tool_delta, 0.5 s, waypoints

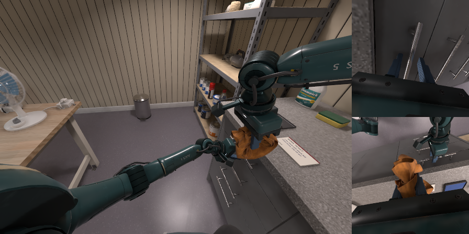R 217 275 260, 27 96 3, -12 0 99, 18. L 308 501 391, 91 41 11, -41 91 -5, 36. Base. Head 20 36. Camera 1301, 0 59 81, 100 0 0

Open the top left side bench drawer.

R500500500500500500499 L500500509500500500500 B500500500
